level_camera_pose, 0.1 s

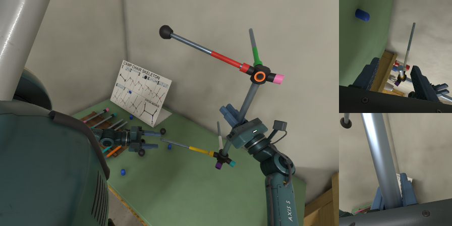R 213 296 419, -50 -26 83, 86 -2 51, 18. L -14 551 497, 98 14 13, 12 -98 17, 58. Base. Camera 677, 5 61 79, 100 -8 0
R553574355450474583586498551018 L497638374598514513512402517058 B500500500

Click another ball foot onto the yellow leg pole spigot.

R553574355450474583586498551000 L492641373593535513536407497058
